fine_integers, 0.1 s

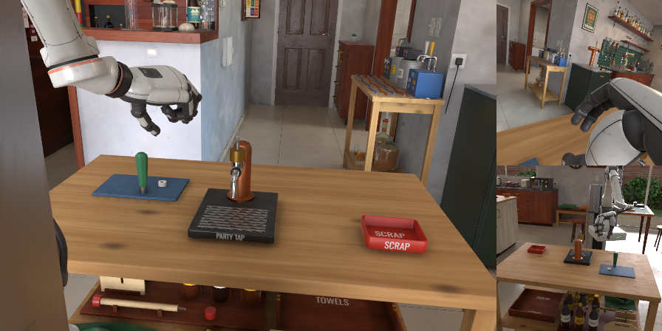R 665 -234 211, 52 -23 -82, 20 -90 39, 50, tips 21 31 176, 34 102 178, 9 102 178, -14 57 94, -30 55 84. Camera -264 -118 443, 89 -30 -34, -31 -95 3
66535,-23434,21114,26833,4311,7178,5008,2121,3063,17638,3418,10204,17788,894,10197,17798,-1386,5734,9364,-3002,5527,8442

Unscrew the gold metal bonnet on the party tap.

64751,-24976,21999,27011,2158,7988,4976,2130,3058,17639,3416,10207,17786,889,10151,17795,-1390,5738,9365,-3022,5565,8433
